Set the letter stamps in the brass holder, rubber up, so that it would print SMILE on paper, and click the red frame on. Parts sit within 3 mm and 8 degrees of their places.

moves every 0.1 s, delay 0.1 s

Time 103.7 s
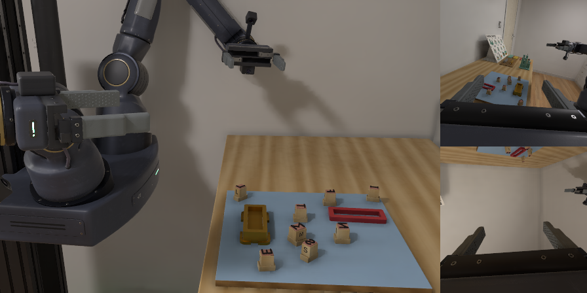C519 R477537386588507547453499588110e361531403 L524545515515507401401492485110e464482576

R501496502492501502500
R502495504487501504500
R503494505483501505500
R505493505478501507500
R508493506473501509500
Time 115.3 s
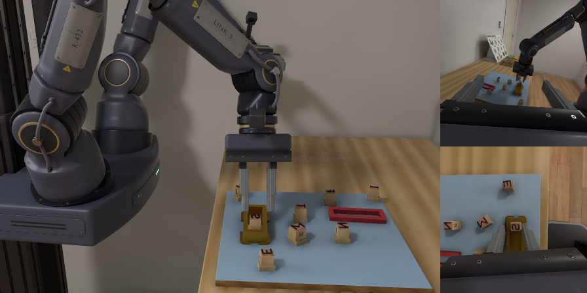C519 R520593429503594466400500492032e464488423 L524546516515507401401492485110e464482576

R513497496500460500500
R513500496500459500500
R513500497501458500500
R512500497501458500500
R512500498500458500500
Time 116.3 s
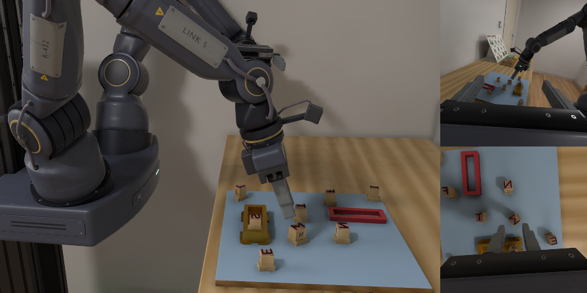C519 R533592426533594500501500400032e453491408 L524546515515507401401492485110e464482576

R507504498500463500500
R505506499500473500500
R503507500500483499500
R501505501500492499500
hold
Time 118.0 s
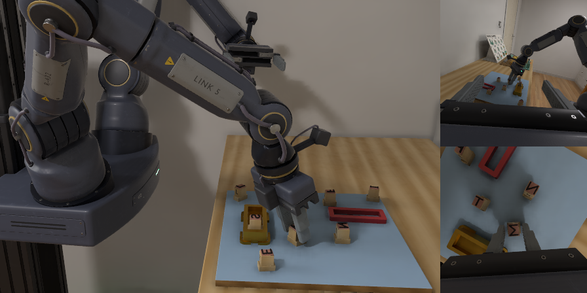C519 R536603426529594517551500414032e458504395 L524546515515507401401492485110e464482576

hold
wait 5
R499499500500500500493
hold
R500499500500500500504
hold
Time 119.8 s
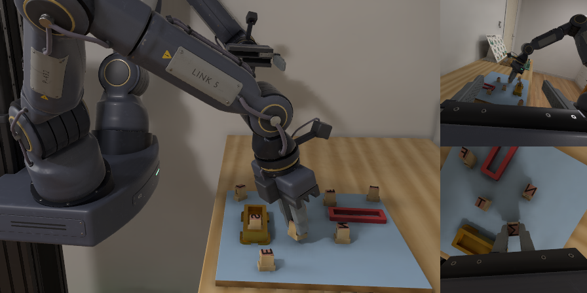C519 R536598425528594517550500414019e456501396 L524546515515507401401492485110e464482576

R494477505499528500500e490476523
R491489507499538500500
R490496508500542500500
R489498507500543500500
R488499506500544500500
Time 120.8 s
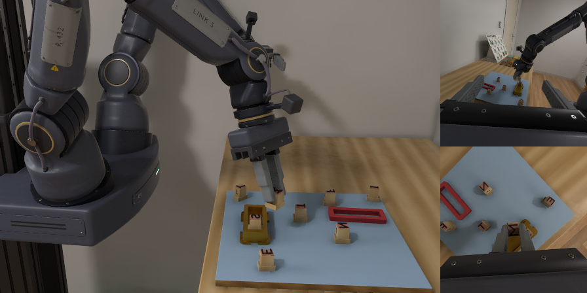C519 R526589432522594476427500432019e456486419 L524546516515507401401492485110e464482576

R486500508500543500500
R486503508500541500500
R489511504500531500500
R492517500500520500500
R496516499500510499500
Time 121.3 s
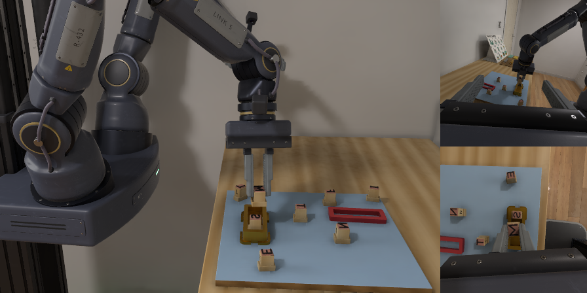C519 R519591435500594467400499498019e464488425 L524546516515507401401492485110e464482576

R498511499
R499506499
hold
hold
hold
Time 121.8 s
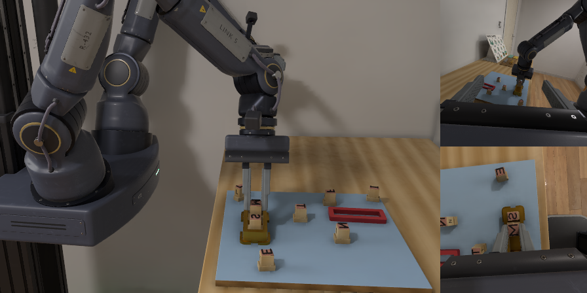C519 R519596435498594467400500506019e468490425 L524546516515507401401492485110e464482576

R499500500
R498501499
R498503499
R499504499
R500505499
R499505499
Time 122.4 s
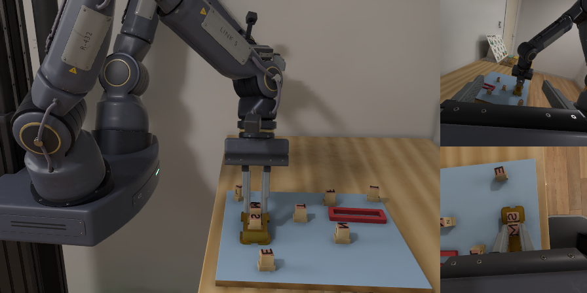C519 R518598434498594467400500506019e468490425 L524546516515507401401492485110e464482576

R499504498
R499504498
R499502498
hold
hold
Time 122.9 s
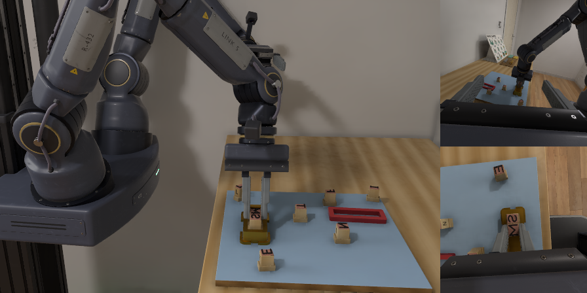C519 R518600434498594467400500506019e469491425 L524546516515507401401492485110e464482576

R499500500500500500515
R499500500500500500513
hold
hold
hold
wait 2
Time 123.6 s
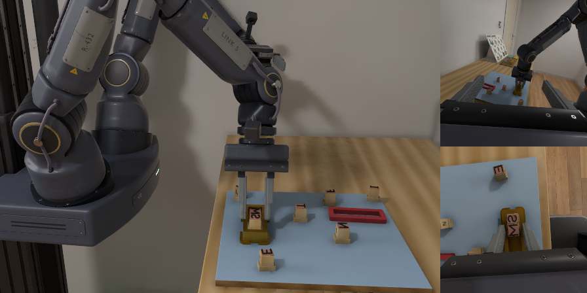C519 R518600434498594467400500506032e469491425 L524546515515507401401492485110e464482576

hold
R499489500
R501479500500500499500
R513475505500500494500
R527478511501500489500
R542487519504501483500e504501502
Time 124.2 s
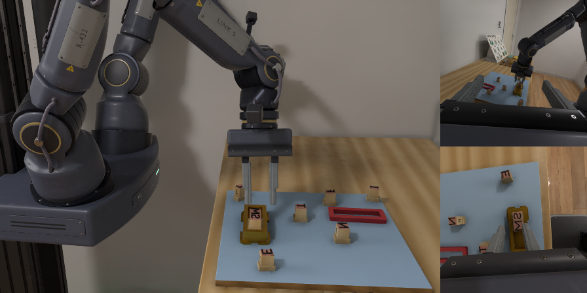C519 R522592435503595468400506506032e466488425 L524545515515507401401492485110e464482576

R553496525509501479500
R558501528516501480500
R558501530521501483500
R558501531525502489500
R556501531527501495500
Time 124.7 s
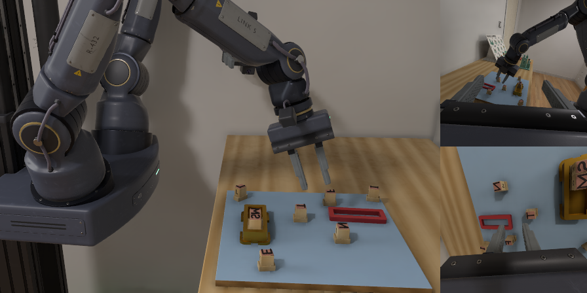C519 R551590450532594492407533515032e471492425 L524546516515507401401492485110e464482576

R553501530528501503500e537545477
R550501530526500509500e544556484
R543503526521500513500
R536505522516500515500
R522508515509500511500
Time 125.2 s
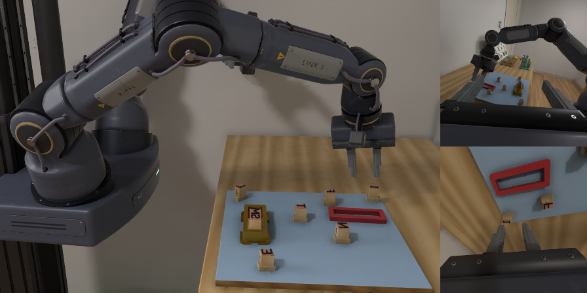C519 R578592466517593534404507528032e496521422 L524546515515507401402492484110e464482576

R511512509505500507500
R504508503
hold
hold
R499507499
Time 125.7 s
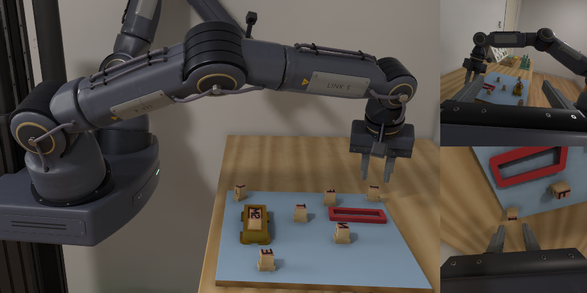C519 R582595468510592538404500528032e501528426 L524546516515507401401492485110e464482576

R500515499
R500518500500499500500
R499515500
R499508500
R499502499
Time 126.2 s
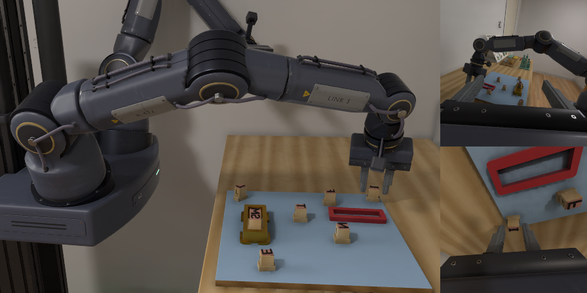C519 R582603468510592538404500527032e502531426 L524546516515507401401492485110e464482576

hold
R498499500500500500481
hold
R499499500
hold
hold
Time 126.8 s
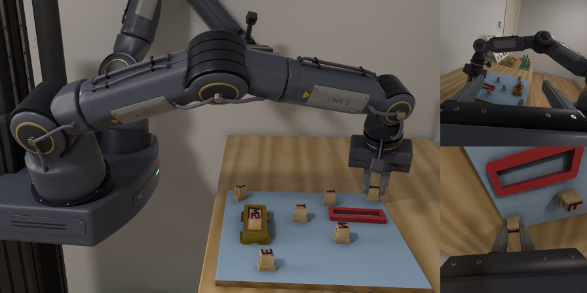C519 R582603468510592538404500527019e502531426 L524546516515507401401492485110e464482576

hold
R499499500500500500493
R499499500500500500504
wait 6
R499490500
R498479500
R494468498
R486466495500499500500
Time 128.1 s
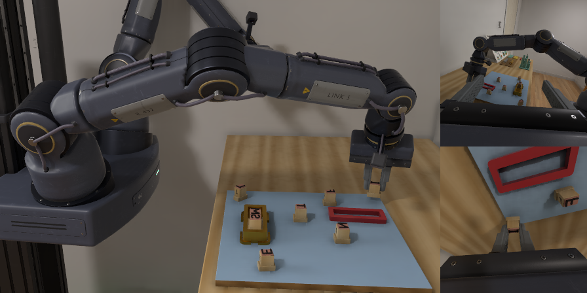C519 R582599468510592538404500527019e501529426 L524546516515507401401492485110e464482576

R470475489500497500500e478474477
R454488482500495500500
R446496479500495500500
R443498478500495500500
R442499479500494501500
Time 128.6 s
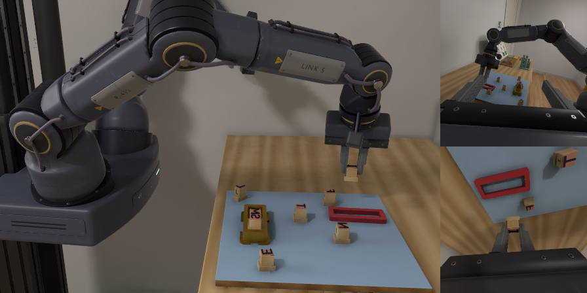C519 R565589461509592538402501522019e488514414 L524546515515507401401492485110e464482576

R443499479500494501500e460481475
R442499478500494501500
R444499479501494501500
R446500480501494501500
R450503481500495500500
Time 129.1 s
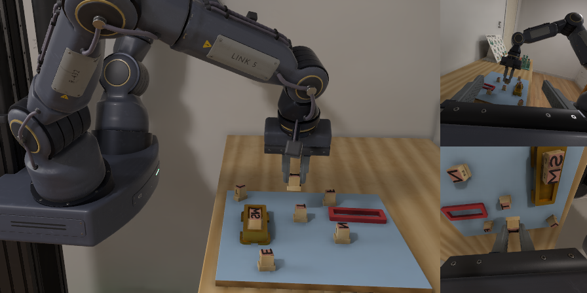C519 R532588448504592539401500511019e461500400 L524546515515507401401492485110e464482576

R464511484500497500500
R480518488500498501500
R492517493
R497511497
R499505499
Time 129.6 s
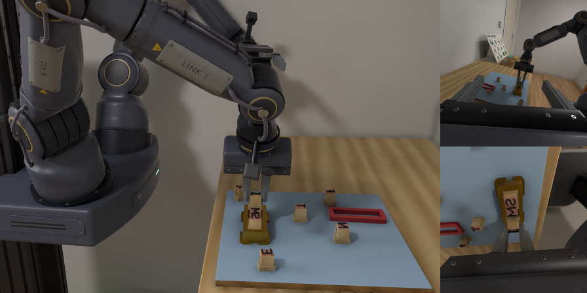C519 R519595442502592539400499506019e455499398 L524546515515507401401492485110e464482576

hold
hold
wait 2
R499501500
R499503500
R499505500
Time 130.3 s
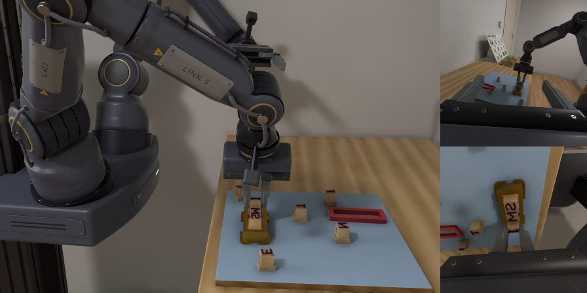C519 R519597442502592539400500506019e455499398 L524546515515507401401492485110e464482576

R499505499e502505495
R499504499
R499504498
R499503499
R499502499
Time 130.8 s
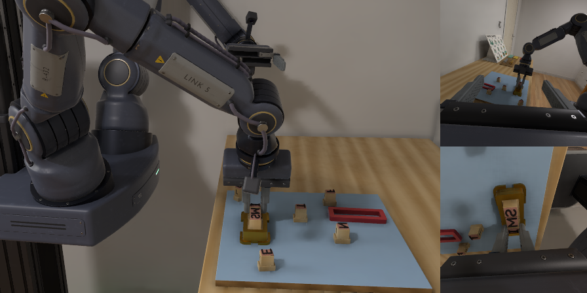C519 R519599441502592539400500506019e456501396 L524546515515507401401492485110e464482576

hold
hold
hold
R499499500500500500514
R499499500500500500513
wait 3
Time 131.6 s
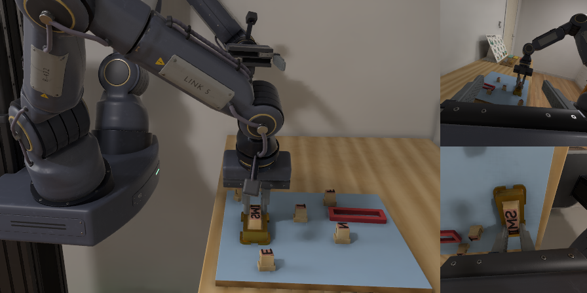C519 R519600441502592539400500506027e456502396 L524546515515507401401492485110e464482576

hold
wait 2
R499489500500500499500
R499479502499499497500
R499479512495493487500
R498485522489487478500
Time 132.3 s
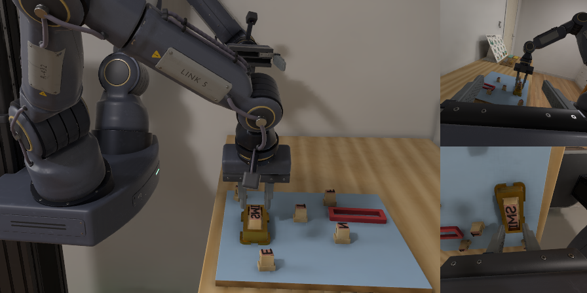C519 R519594441505592538400504505032e452497399 L524546515515507401401492485110e464482576

R497493527482483476500
R496498530475481478500
R494501531472480486500e513485533
R492500531469479494500e527494530
R492501528469480501500
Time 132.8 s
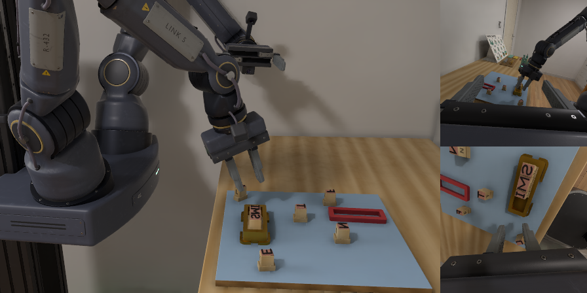C519 R517592455530595511411532468032e451487412 L524546516515507401401492485110e464482576

R491502527473481508500
R492505522480485511500
R494508515488490509500
R496506507495495505500
R497502502499498502500
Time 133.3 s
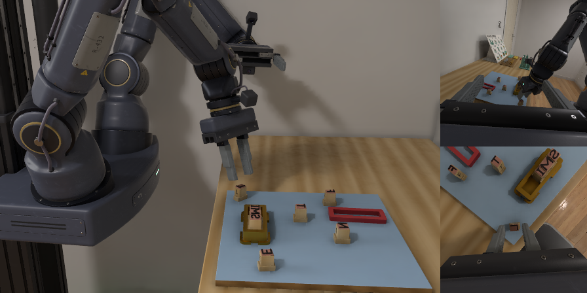C519 R513595467522595478425502434032e470490426 L524546516515507401401492485110e464482576

R498500500
hold
hold
R499505500500501500500
R498513500
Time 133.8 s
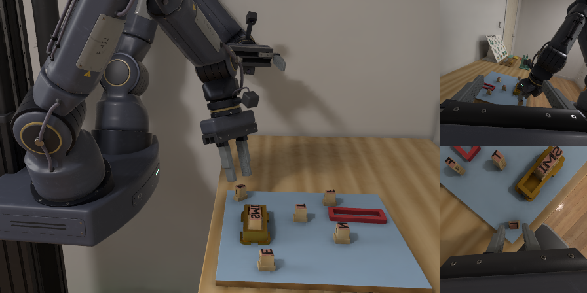C519 R512596468520595478426500433032e471491427 L524546516515507401401492485110e464482576

R498517500500501500500
R499517499
R499511500
R499504500
hold
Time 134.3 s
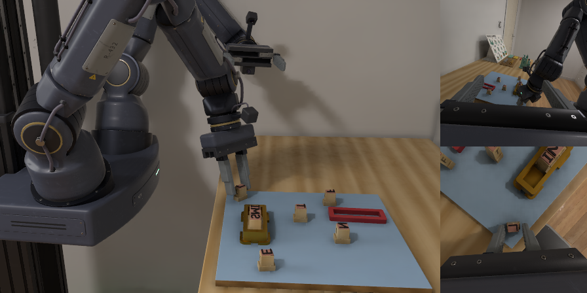C519 R512603468520595477425500434032e476494429 L524546516515507401401492485110e464482576

R499499499500500500481
hold
hold
hold
hold
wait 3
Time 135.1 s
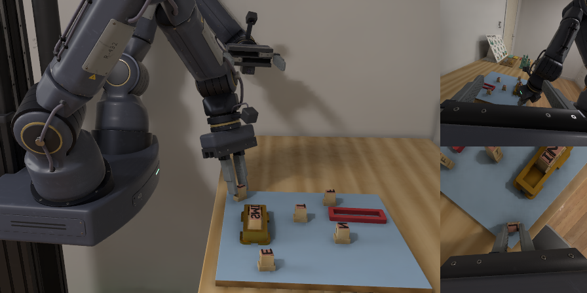C519 R512603468520595477425500434019e476494429 L524546516515507401401492485110e464482576

R499500500500500500493
hold
R499500500500500500504
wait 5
R499489500
R499478499500501500500
R501469494500506500500e481490490
R503467486500513500500
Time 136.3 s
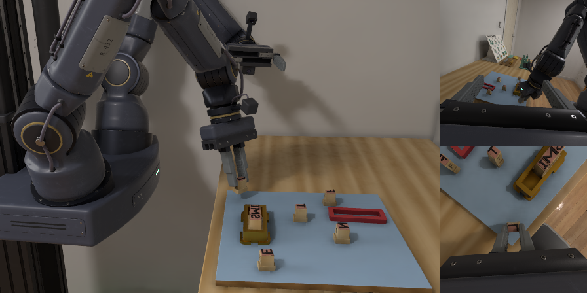C519 R512597468519595477424500435019e473492428 L524546516515507401401492485110e464482576

R507476472500525500500
R510489462500536500500
R511498459500540500500
R510502460499538500500
R506510470499527500500
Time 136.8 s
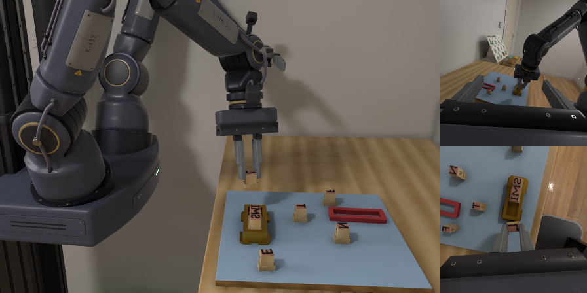C519 R517589451504596471401500485019e467490424 L524546516515507401401492485110e464482576

R503517479500516499500e511509493
R501516489500507499500e510508494
R500512496e507506498
R499506499
hold
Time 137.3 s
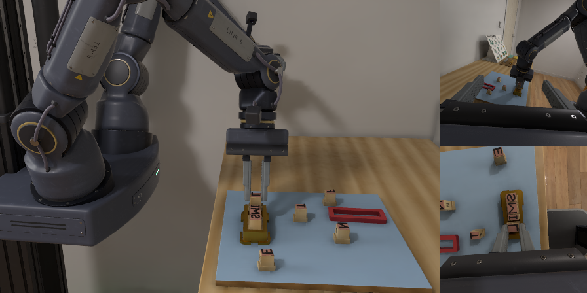C519 R519596443498595470400500507019e471493422 L524546516515507401401492485110e464482576

hold
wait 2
R499501499
R499502499
R499504499
R499505499
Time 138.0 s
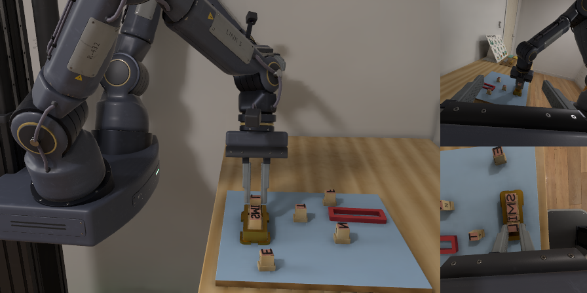C519 R519597443498595470400500506019e471494421 L524546515515507401401492485110e464482576

R499505499
R499504498
R499503498
R499503498
hold
